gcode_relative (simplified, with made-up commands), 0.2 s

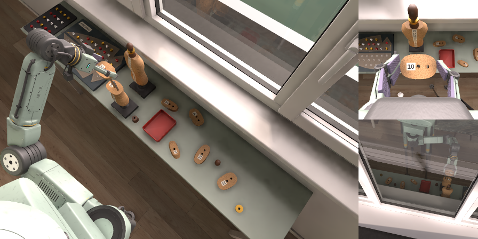R 558 442 319, 47 2 -88, 5 -100 0, 85. Base. Camera 410 -127 1006, 27 30 -92, 71 -70 -2

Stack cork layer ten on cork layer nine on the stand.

G91 G1 X-0.2 Y0.1 Z-11.1 A0.0 B0.0 C0.0 S81.8
